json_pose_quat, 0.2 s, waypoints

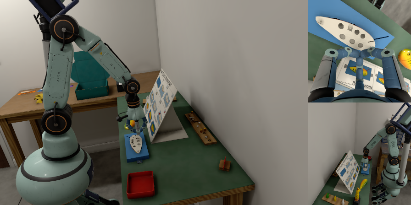R 304 22 59, 1 0 -100, 6 100 1, 3, tips 0 -9 133, 9 5 133, -8 5 133. Base. Camera 238 -938 625, 15 91 -40, 97 -21 -10
{"arm": {"position": [0.304, 0.022, 0.059], "rotation": [0.003, 0.030, 1.000, 0.002], "gripper": 0.003, "thumb": [0.000, -0.009, 0.133], "index": [0.009, 0.005, 0.133], "middle": [-0.008, 0.005, 0.133]}, "base": [0.000, 0.000, 0.000]}

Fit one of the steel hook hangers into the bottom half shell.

{"arm": {"position": [0.292, 0.048, 0.044], "rotation": [-0.001, -0.001, 1.000, 0.001], "gripper": 0.000, "thumb": [0.000, -0.006, 0.130], "index": [0.005, 0.002, 0.129], "middle": [-0.003, 0.002, 0.129]}}
